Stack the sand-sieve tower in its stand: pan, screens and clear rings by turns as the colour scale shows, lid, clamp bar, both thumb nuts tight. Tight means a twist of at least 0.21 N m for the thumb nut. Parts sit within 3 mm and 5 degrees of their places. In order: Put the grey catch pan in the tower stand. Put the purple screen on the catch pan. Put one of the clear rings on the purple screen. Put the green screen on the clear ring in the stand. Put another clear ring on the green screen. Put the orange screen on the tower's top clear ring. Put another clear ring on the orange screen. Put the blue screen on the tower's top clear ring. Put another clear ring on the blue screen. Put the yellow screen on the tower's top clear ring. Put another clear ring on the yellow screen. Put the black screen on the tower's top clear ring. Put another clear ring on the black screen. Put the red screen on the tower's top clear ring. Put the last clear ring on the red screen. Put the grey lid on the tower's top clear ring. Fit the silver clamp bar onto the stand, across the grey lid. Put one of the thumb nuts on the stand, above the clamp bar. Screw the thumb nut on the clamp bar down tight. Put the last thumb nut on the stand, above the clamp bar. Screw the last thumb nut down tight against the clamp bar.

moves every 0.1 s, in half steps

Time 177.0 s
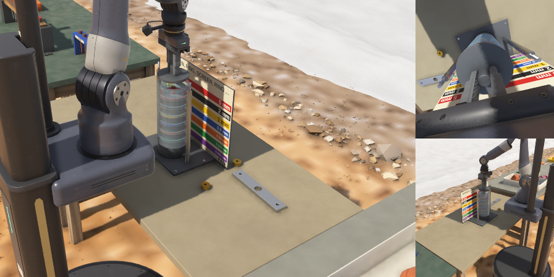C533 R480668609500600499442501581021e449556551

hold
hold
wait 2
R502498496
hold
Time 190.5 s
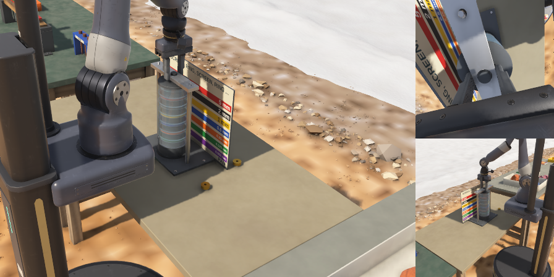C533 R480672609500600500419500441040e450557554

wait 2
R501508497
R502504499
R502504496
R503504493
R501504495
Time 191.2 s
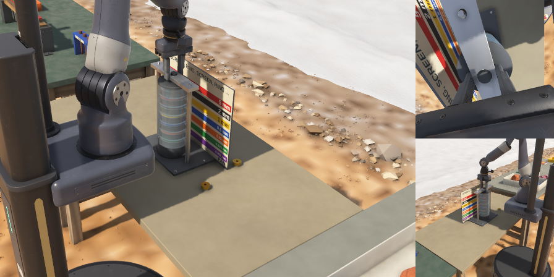C533 R480672609500600500419500441040e450557554

R498504497
R497504499
R498504501
R500508500
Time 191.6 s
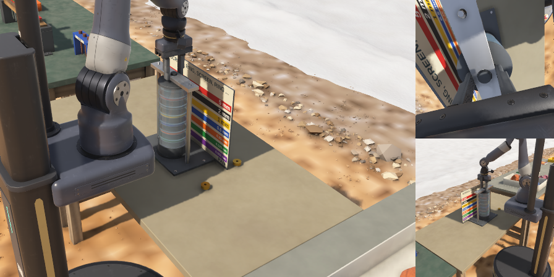C533 R480672609500600500419500441040e450557554

R501510497
R501512497
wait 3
R501510497
R501506497
R499504498
hold
hold
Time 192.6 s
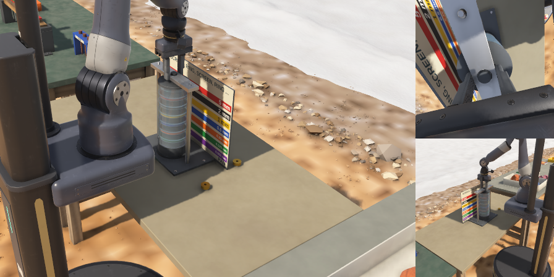C533 R480672609500600500419500442040e450557554

R502502499
hold
R502504496
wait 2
R500502496
R499502494
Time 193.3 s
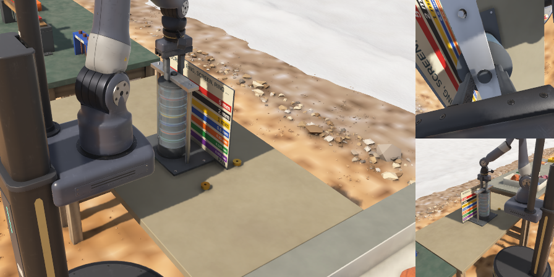C533 R480672609500600500419500441040e450557554

hold
R497504495
hold
R496504498
hold
R496504500
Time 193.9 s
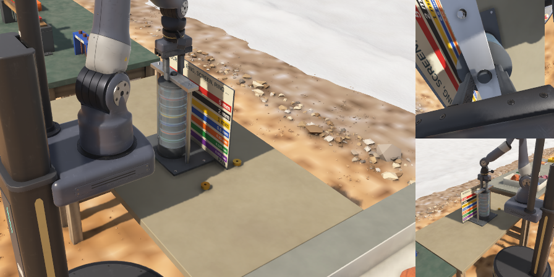C533 R480672609500600501419501442040e450557553

R497504502
R499502503
hold
R503504501
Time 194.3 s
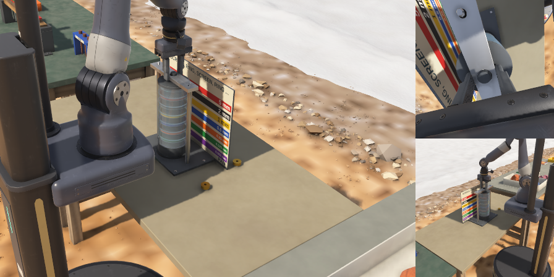C533 R480673610500600500419500441040e450557554

hold
R502498499
R500500500
R500502500
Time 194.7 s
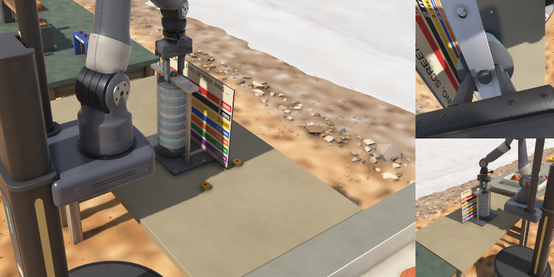C533 R480673610500600500419500442040e451557555

R499504498
R499504498
R499504498
R500504500
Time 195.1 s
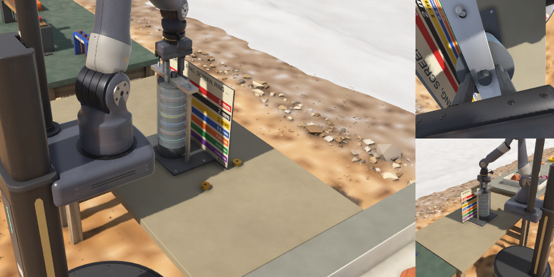C533 R480674610500600500419500441040e451557555

R502506499
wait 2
R501506497
R499504498501498502500
hold
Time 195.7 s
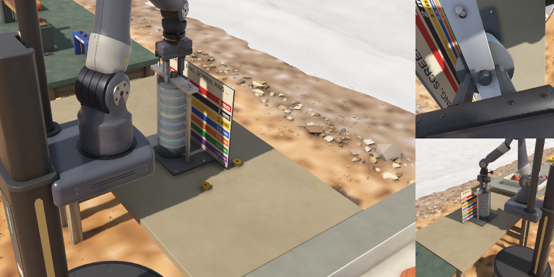C533 R480674610499600500419500441040e451557556

hold
R502498499500500500500
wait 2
R499498498
hold
R499500498500500500512
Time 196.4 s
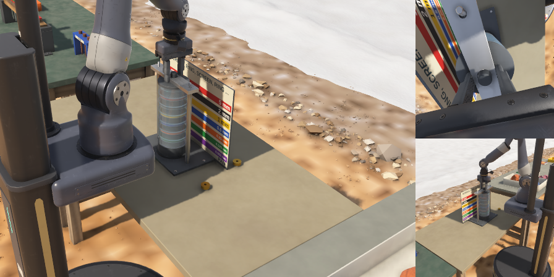C533 R480674610499600500419500441040e451557556

hold
hold
hold
R501488497
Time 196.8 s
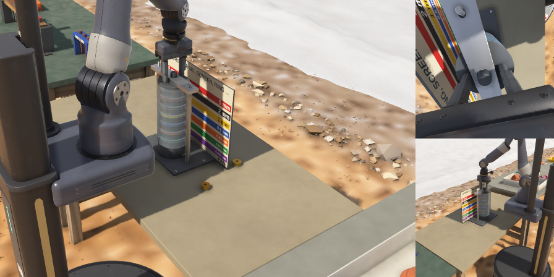C533 R480674610499600500419500441052e451557556

R496462493
R501442495502496499494
R525440499503490501500
R555452507504482502500
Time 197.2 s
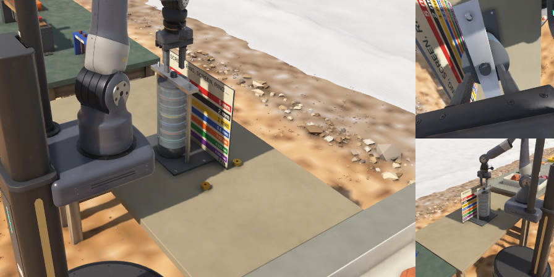C533 R482664609499600501421500439046e448556549

R584474515505474504500
R601492521506468506500
R608502524506468506500
R609510523506468506500
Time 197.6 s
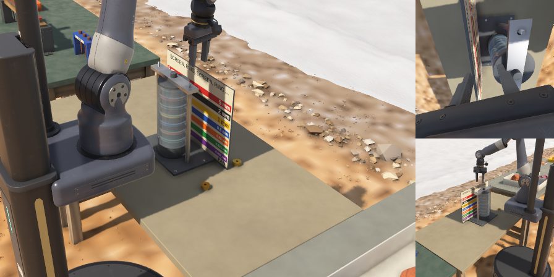C533 R502661614494600504436500423046e459559556

R605522519506466506500
R596540513506466506500
R576562499504466507500
R556582485505468509500
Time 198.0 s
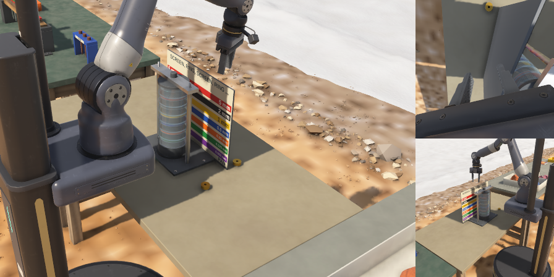C533 R523669617487599506458500409046e476568565

R540596474505470509500
R530602468505470509500
R522602463502470508500
R520602463502470508500
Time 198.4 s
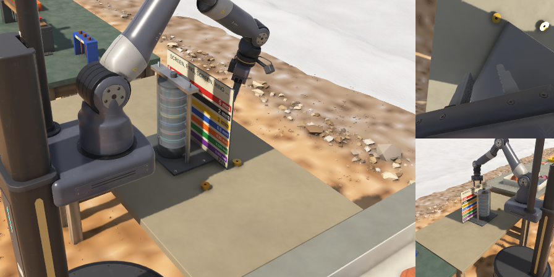C533 R530691611478597505480500402046e491579570

R517600462502472508500
R515602459501472509500
R515600459501472509500
R513598460500474507500
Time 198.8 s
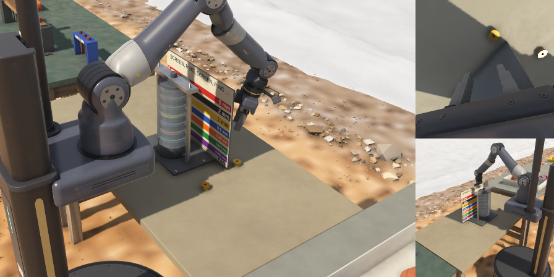C533 R534714602470595500501500400046e504594573

R510590462500476507500
R506578466500480507500
R501560471499484505500
R499540479499488503500
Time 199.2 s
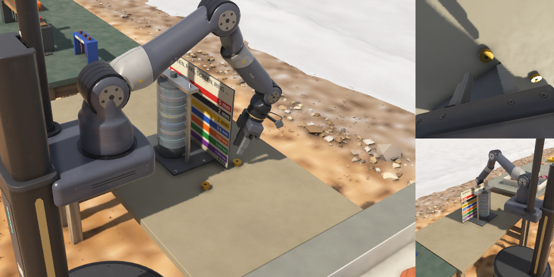C533 R535731595465593494517500401046e512608574

R500518488
hold
hold
hold
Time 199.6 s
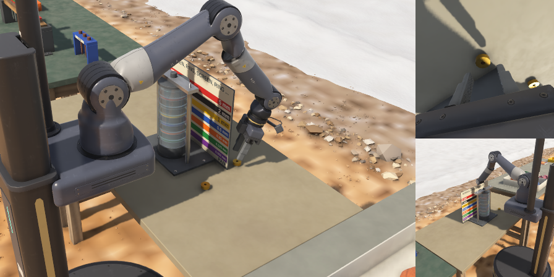C533 R535734594465593494519501402046e513610574

R498498501
hold
R498498501
R498498501
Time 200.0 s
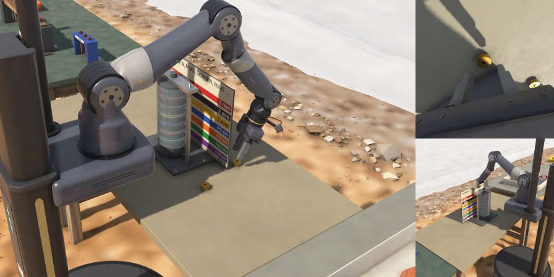C533 R535734594465593494519501402046e513610574

hold
R497498499
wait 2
R498508497
R497520495
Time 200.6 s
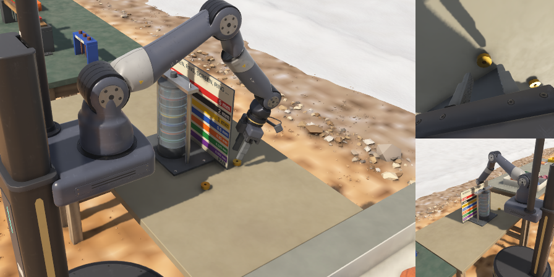C533 R535734594465593494519501402046e513610574

R497526495
R498526497
R499524498
R499522498
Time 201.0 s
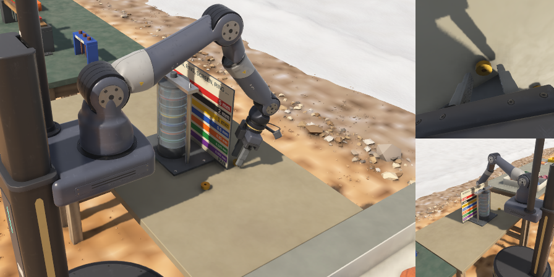C533 R535740594465593494519501402046e515615575

R499516498
R500506500499500498500
R499502498
R497500499
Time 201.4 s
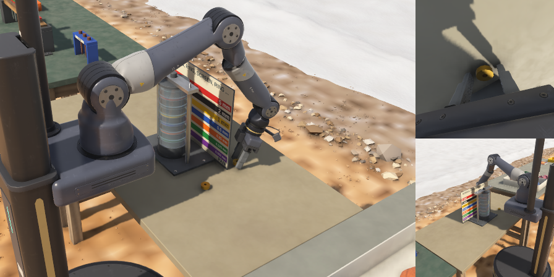C533 R535743594465594493519500402046e515617575

hold
R499498498500500500474
hold
hold
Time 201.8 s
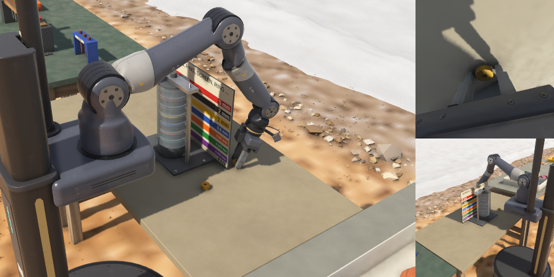C533 R535743594465594493519500402035e515617575

hold
hold
hold
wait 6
R499472498
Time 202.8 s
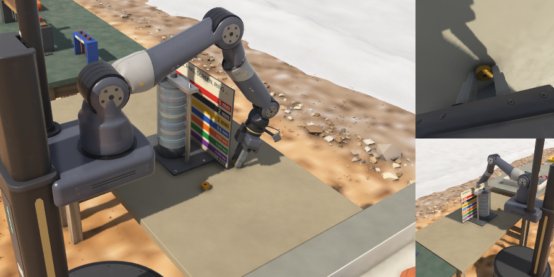C533 R535742594465593493519500402029e515617575

R498440501500498500500
R498414508500496500500
R494400513501496502500
R493396516501496502500
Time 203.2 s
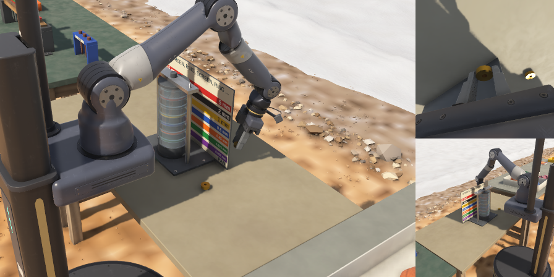C533 R534723596465594493522500402029e510604574

R491394517498494501500
R490392518498494501500
R489392516500494500500
R489392516500494500500
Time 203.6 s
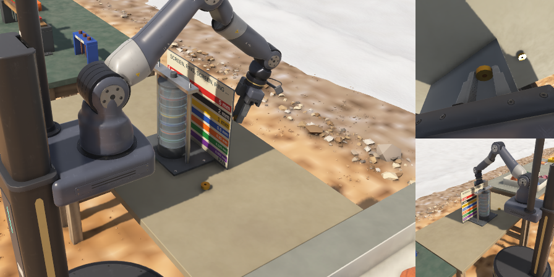C533 R532700600466594491526500403029e501590572

R487394517501494502500
R484394516501494502500
R480394514500494500500
R473396509500494500500
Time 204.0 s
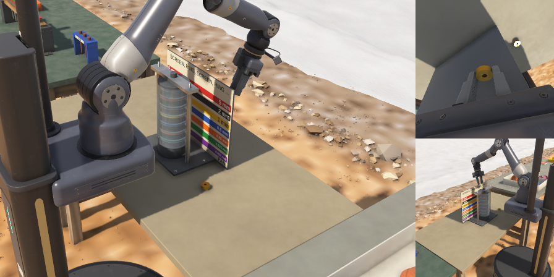C533 R529677604467594489530500405029e491579569

R464400503500494500500
R446414491499494503500
R426430477499492503500
R411450464500492500500
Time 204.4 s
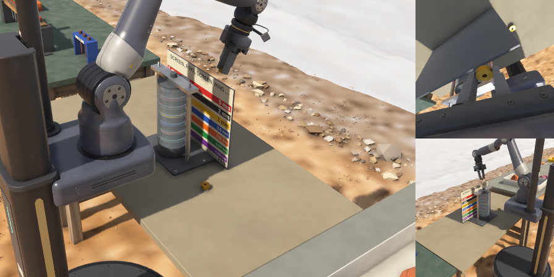C533 R516660601467593487535500406029e478568563

R407466460500492500500
R413476459500492500500
R422482463500490500500
R439486469499490503500
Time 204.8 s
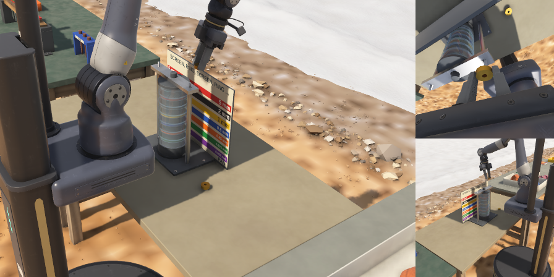C533 R497655593468594485542500409029e462559553

R457490474499492503500
R477494485
R491496493
hold
hold
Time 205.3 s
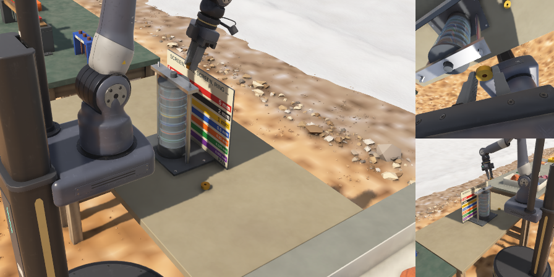C533 R493654590468593484544500410029e458557550

hold
R500526500
R497550499
R497550499
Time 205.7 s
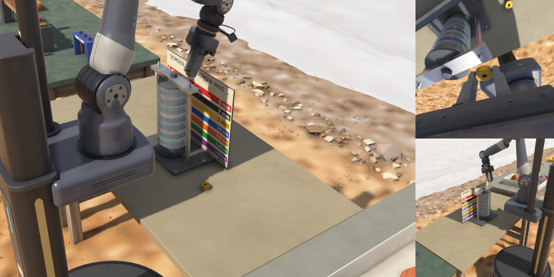C533 R493661590467593484544500410029e460558552

R500538500
R502528499
R501518497
R499508498
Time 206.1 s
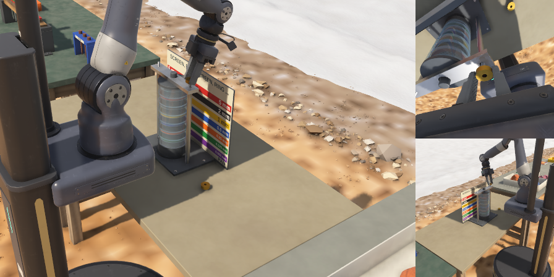C533 R493666590467593484544500410029e463559555

hold
hold
hold
R501502497
R501508497
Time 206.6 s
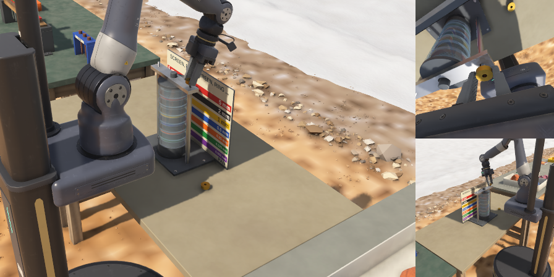C533 R493667590467593484544500410029e463560555

R499510498
R499508498500500500510
R501504497500500500509
hold
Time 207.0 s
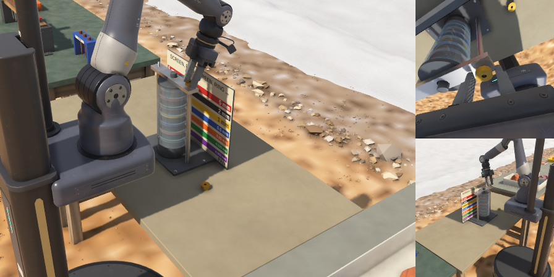C533 R493668590467593484544500410038e464560556

hold
R500500500501500497500
R500502500506500487500
R500502500512500477500
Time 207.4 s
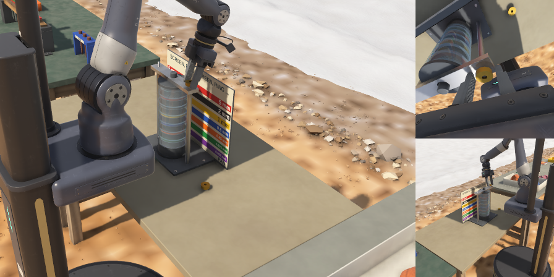C533 R493669590474596487544500410038e462559554

R499502498515500470500
R502502499515500470500
R502502499515500470500
R500500500512500474500
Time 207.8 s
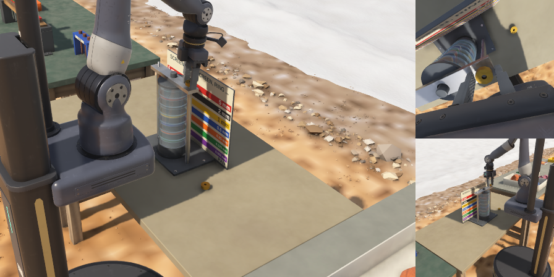C533 R493670590495600498544500410038e453556547

R500500500509500483500
hold
hold
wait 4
R502500499
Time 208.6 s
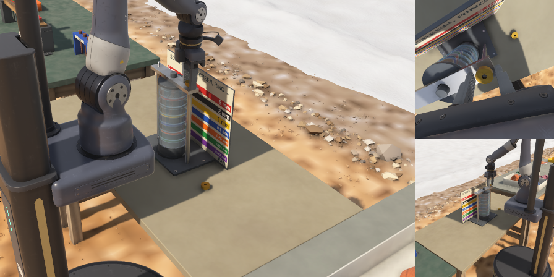C533 R493670591500600500544500410038e450555545

hold
R501500497
hold
hold
R500500500500488500497
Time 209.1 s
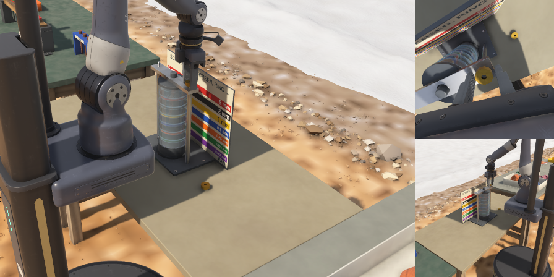C533 R493670590500600500544500410038e450555545

R500500500500478500500
R500498500500480500500
R501498497500488500485
R501500497500504500500
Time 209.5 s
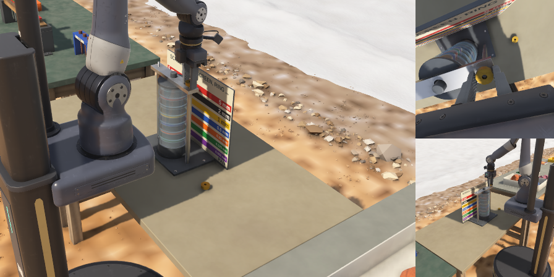C533 R493670591500600500556500417029e450555545

R501500497500524500500
R501500497500560500500
R501500497500594500500
R501500497501608502500
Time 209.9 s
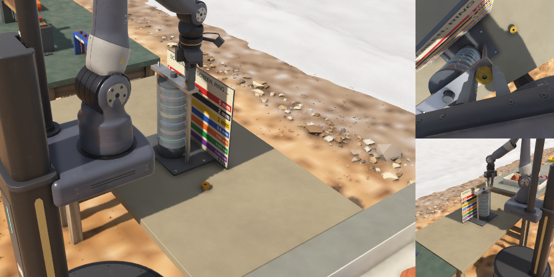C533 R493670591500600500517500402029e450555545

R501500497501612502500
R501500497500610500500
R500500496500610500500
R500500496500610500500
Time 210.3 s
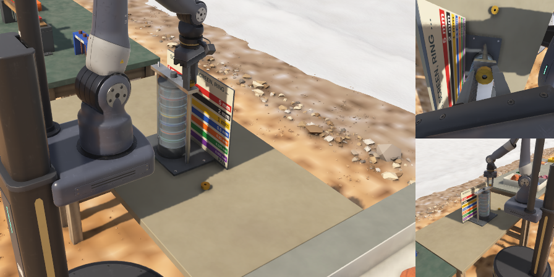C533 R494670591500600500440500420029e450555545

R500500496501612502500
R500500496501612502500
R500500496499610503500
R500500496498610501500
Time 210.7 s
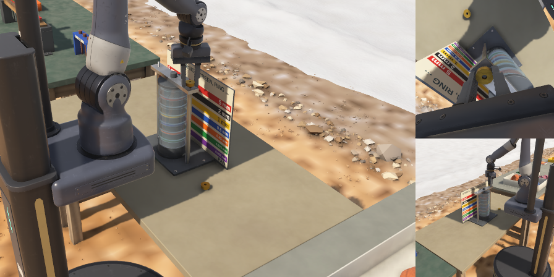C533 R494670591500600500400500491029e450555545

R500500496498610501500
R500500496501612502500
R500500496501612502500
R498500497501610502500
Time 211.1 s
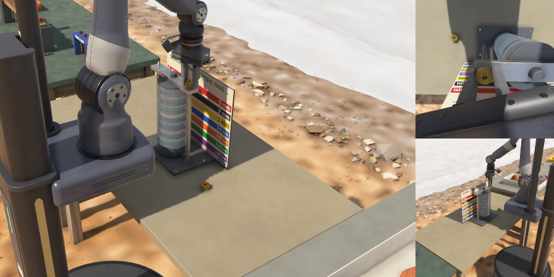C533 R494670591500600500426500567028e450555545

R498500497501610502500
R498500497501612502500
R498500497501612502500
R498500497499610503500
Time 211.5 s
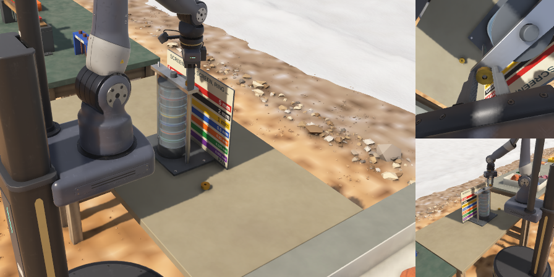C533 R494670591500600500498500600028e450555545

R498500497501612502500
R498500497500612500500
R498498497498610501500
R498498497501610502490
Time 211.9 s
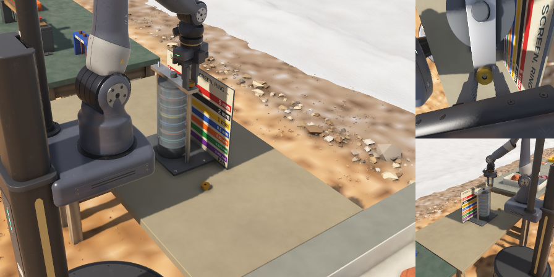C533 R494670591500600500573500569028e450555545

R498498497501610502500
R498498497501610502500
R499498498500612500500
R499498498500612500500
